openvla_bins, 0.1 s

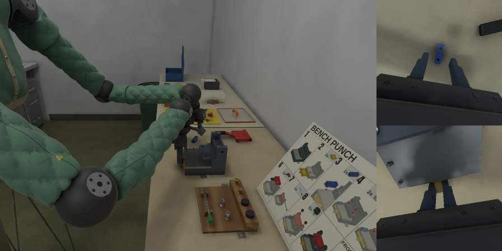R -35 135 1009, -3 91 41, 9 41 -91, 15. L 29 21 1193, 8 74 66, 94 17 -31, 44. Base. Camera 1349, 3 -91 -41

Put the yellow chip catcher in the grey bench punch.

128 128 128 128 127 128 79 129 137 134 128 128 128 81 128 128 128
